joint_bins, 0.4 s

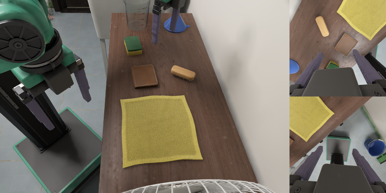R joints 104 16 -88 83 -77 98 -112, 389 36 232, 0 0 -100, 0 -100 0, 80. L joints 28 113 -22 121 111 -86 21, 351 412 205, 0 0 -100, 0 -100 0, 80. Torso joints 732. Camera 634 -28 566, -37 47 -80, 75 66 4

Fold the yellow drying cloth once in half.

126 126 128 135 122 120 125 198 126 128 125 132 121 138 142 198 128
